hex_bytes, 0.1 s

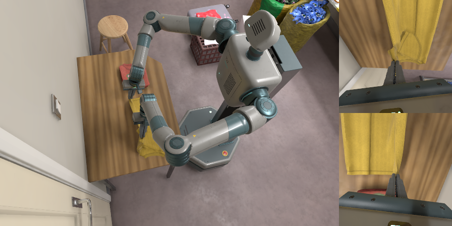R -151 1327 730, -21 98 -5, -95 -22 -23, 3. L -57 1248 440, -12 92 -37, 94 22 24, 3. Base. Camera 1387, 7 90 42, 100 -8 0

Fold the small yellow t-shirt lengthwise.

7FC800802800800800FEB7FA801800800800800FFB800800800
